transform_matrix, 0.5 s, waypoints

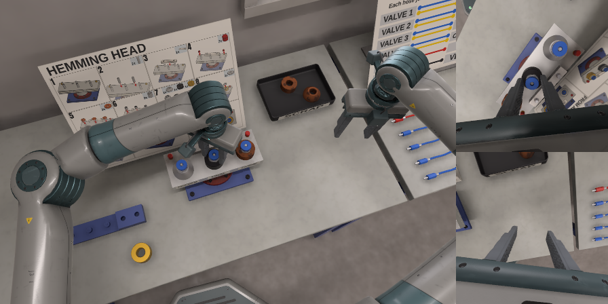R 519 -498 184, 0 0 -100, -27 -96 0, 66. L 557 -142 146, 0 0 -100, 64 76 0, 38. Base. Camera 233 -95 959, 37 -9 -93, -24 -97 0
right matrix: 0.963 -0.270 -0.002 0.519 -0.270 -0.963 0.003 -0.498 -0.003 -0.003 -1.000 0.184; gripper: 0.066
left matrix: -0.765 0.644 -0.002 0.557 0.644 0.765 0.002 -0.142 0.003 0.001 -1.000 0.146; gripper: 0.038
base: 0.000 0.000 0.000

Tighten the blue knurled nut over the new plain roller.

right matrix: 0.963 -0.270 -0.002 0.519 -0.270 -0.963 0.004 -0.498 -0.003 -0.003 -1.000 0.184
left matrix: -0.876 -0.483 -0.006 0.557 -0.483 0.876 0.001 -0.142 0.005 0.003 -1.000 0.146
